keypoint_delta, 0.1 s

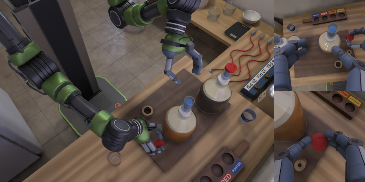R 76 743 215, 60 78 -19, -13 -13 -98, 32, tips 0 -26 145, 12 20 145, -12 26 147. L 160 531 382, 41 79 -46, -86 17 -48, 54, tips 0 36 145, 12 -35 146, -12 -35 146. Base. Camera 853, -1 86 52, 100 1 0

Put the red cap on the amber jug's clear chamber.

R494432526497498483500503513t500506498i500498500m500491498 L507513568500490485500504505t500500500i500500500m500500500 B500500500
